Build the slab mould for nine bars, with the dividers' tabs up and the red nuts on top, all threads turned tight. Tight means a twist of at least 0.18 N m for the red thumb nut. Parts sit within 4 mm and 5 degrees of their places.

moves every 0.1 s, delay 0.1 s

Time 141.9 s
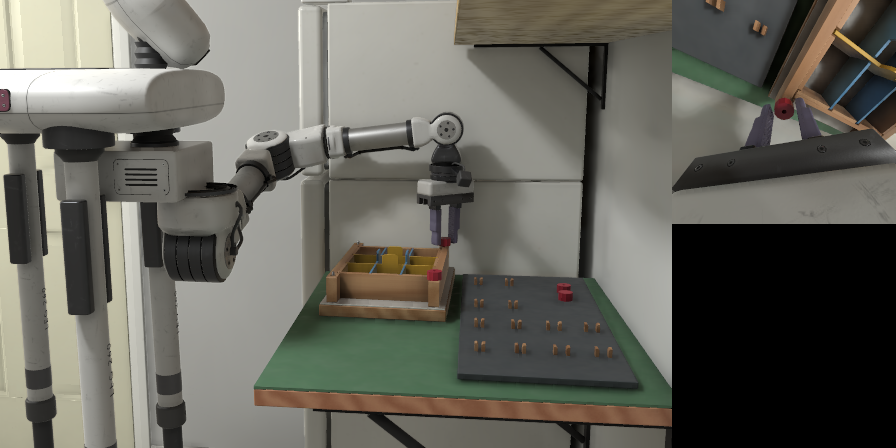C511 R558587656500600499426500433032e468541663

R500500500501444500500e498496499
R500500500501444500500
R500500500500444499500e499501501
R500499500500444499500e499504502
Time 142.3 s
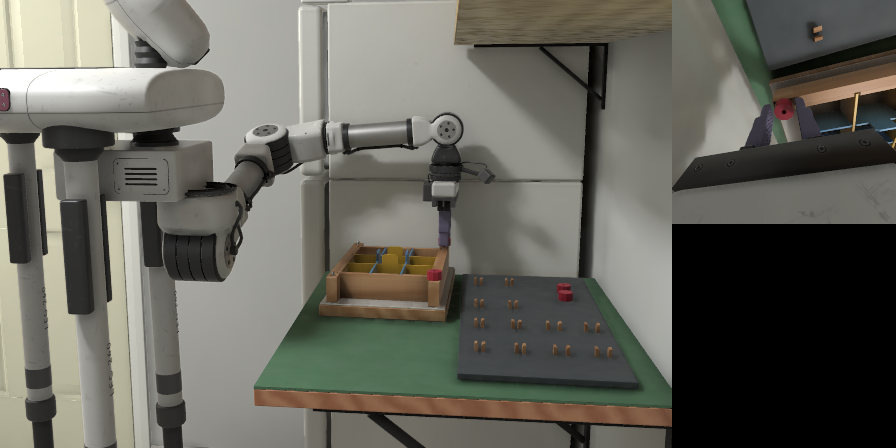C511 R558587656500600500501500400032e467539663

R500500500500445500500
R500500500500448500494e501501500
R500500500500467500500
Re501505502
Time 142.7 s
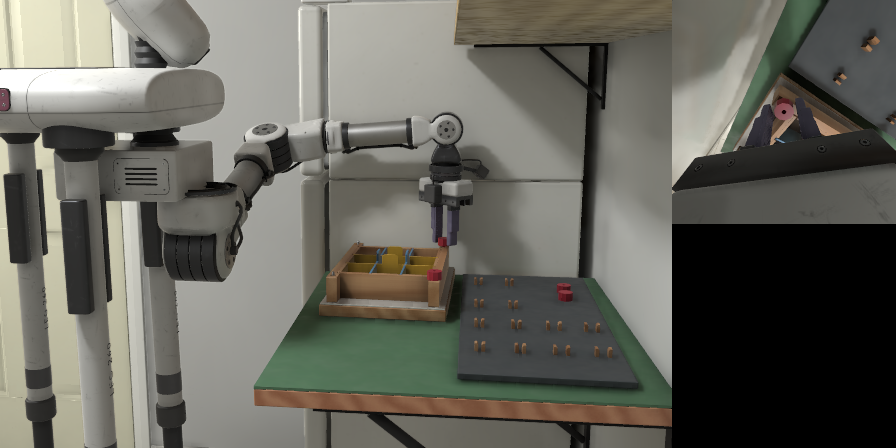C511 R558587656501600500566499425032e467539663

hold
R500500500500500500494
R500500500500500500494
hold
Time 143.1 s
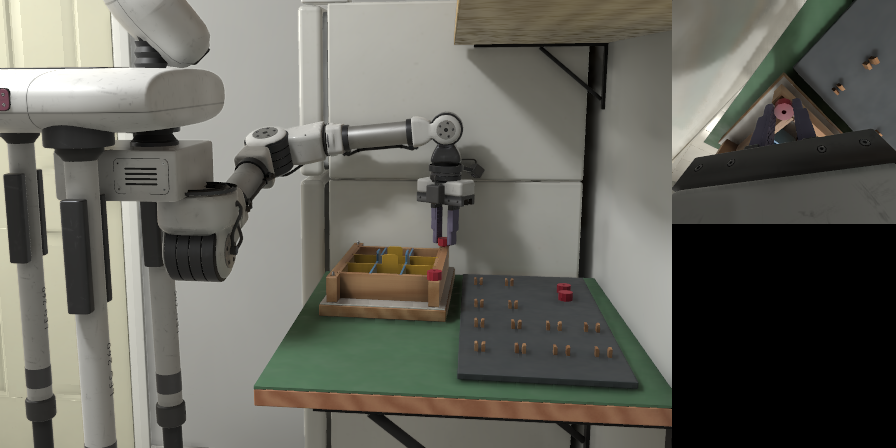C511 R558587656501600499573499432024e467541663

hold
R500500500500500500494
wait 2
R500500500500523500500
R500500500500546500500
R500500500500555500500
R500500500500556500500
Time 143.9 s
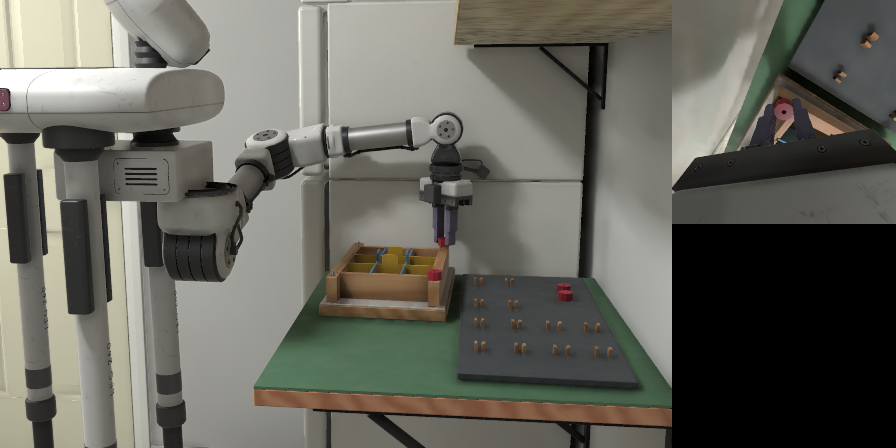C511 R558587656501600499547499412024e468543664

R500500500500556500500
R500500500500556500500
R500500500500556500500
R500500500500556500500
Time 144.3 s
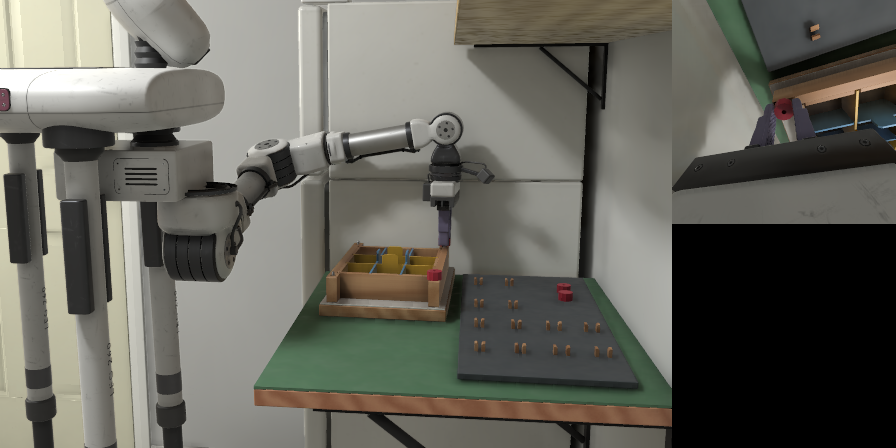C511 R557587656501600499456500410024e469549666

R500500500500556500500e500500500
R500500500500556500500
R500500500500556500500
R500500500500556500500e501502500
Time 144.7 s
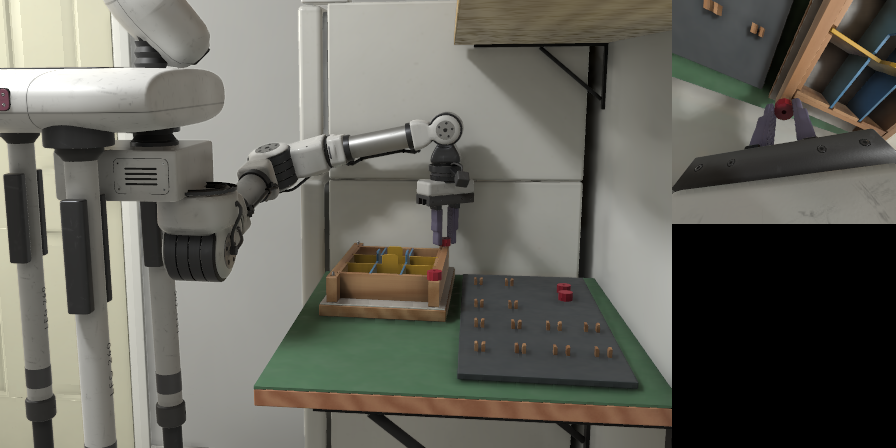C511 R557587656501600499407501463024e469549666

R500500500500556500500e499493498
R501500500500555500500
R501500500500555500500
R501500500500556500500e500499500
